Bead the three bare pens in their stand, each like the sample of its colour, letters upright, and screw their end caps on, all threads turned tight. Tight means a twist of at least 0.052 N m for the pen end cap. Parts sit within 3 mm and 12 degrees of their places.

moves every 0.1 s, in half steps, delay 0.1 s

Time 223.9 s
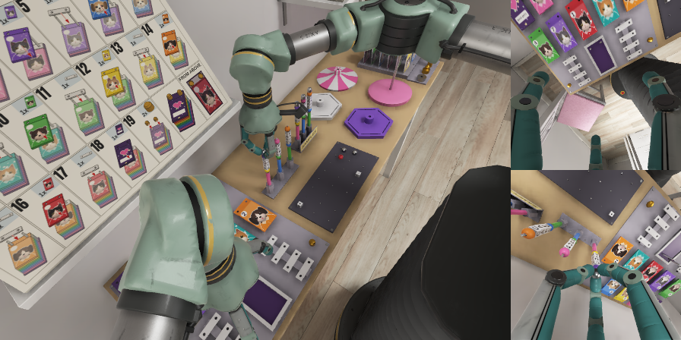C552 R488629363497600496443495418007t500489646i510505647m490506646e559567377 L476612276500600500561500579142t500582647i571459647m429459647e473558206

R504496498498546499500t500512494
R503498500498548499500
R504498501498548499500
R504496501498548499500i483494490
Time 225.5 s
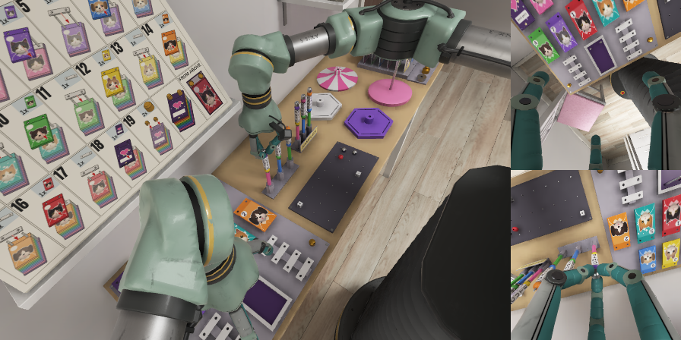C552 R487629363497600497400497490007t500489646i510505646m491508646e559570377 L476612276500600500561500579142t500582647i571459647m429459647e473558206

Ri480498489m513484489
R503498500500502500500
R503498500500508500500
R504496498500516500500i485492491
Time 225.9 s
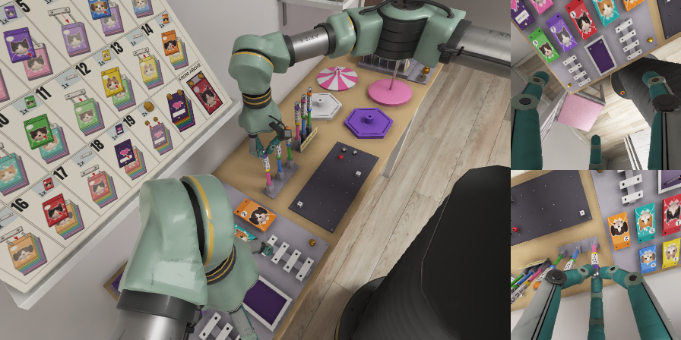C552 R487629363497600497400497491007t500488646i506510645m491507646e559570377 L476612276500600500561500579142t500582647i571459647m429459647e473558206

Ri487490491
hold
hold
Ri487490492
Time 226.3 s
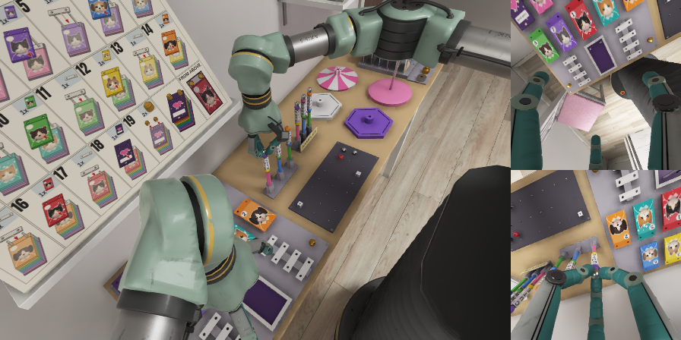C552 R487629363497600497400497497007t500488646i507509645m491507646e559570377 L476612276500600500561500579142t500582647i571459647m429459647e473558206

hold
Rt500513493i488489492m512485490
hold
R504498501500490500500
R504498501500478500500
R504498501500468500500i488489491
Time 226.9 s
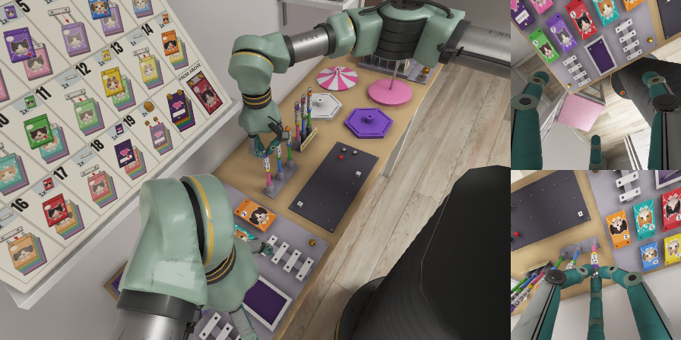C552 R487629363497600497400497495007t500488647i507508646m491506646e559570377 L476612276500600500561500579142t500582647i571459647m429459647e473558206

R504498501500464503500
R504500501500462503500i489488491
R504500501500464503500
R504500501502472501500i490488492m513487490
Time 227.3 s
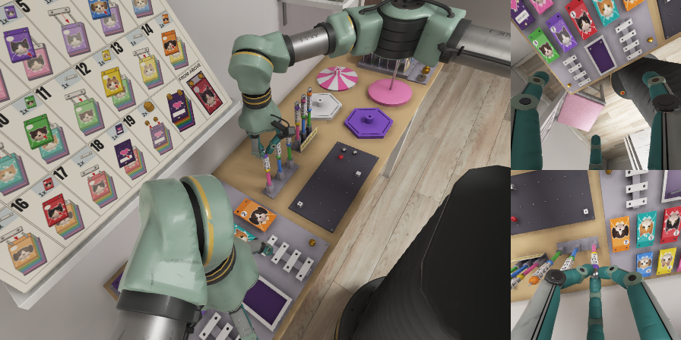C552 R487629363497600497403497476007t500487647i507508645m490505646e559570377 L476612276500600500561500579142t500582647i571459647m429459647e473558206

hold
Ri492487492m513488490
hold
hold
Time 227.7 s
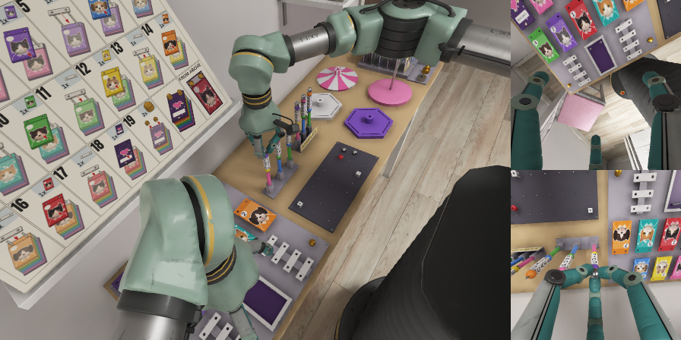C552 R487629363497600497406497467007t500487647i507507645m490504646e559569377 L476611276500600500561500579142t500582647i571459647m429459647e473558206

Rt500515492i492487493m513489491
Rt500512494i493492495m510492494
Rt500504498i498497498m503497498
R504498498t500499500i500501500m499500500
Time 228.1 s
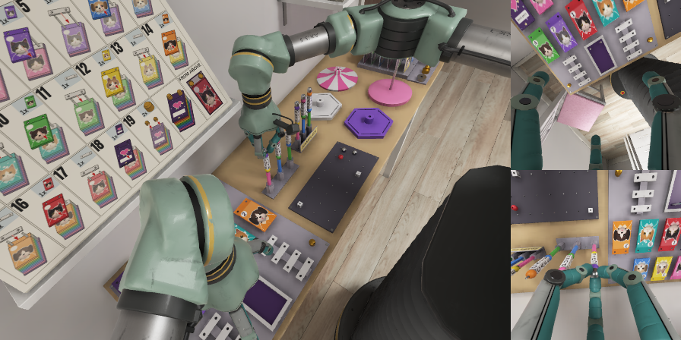C552 R487629363498600497406497467007t500486647i508506645m490504645e559569377 L476612276500600500561500579142t500582647i571459647m429459647e473558206

Rt500498500i501501500m498500500
Rt500497500i502501500m497501500
Rt500496500i504502500m496501500
hold
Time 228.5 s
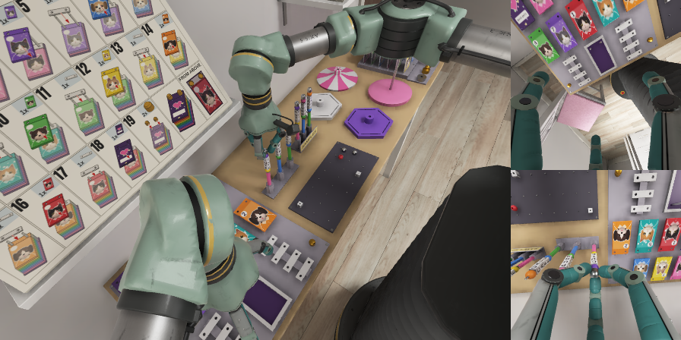C552 R488629363497600497406497467012t500483647i509508646m488506646e559569377 L476612276500600500561500579142t500582647i571459647m429459647e473558206

Rt500499500i504501500m497502500
Ri504500501
Rm499502501
Ri503500501m499502501
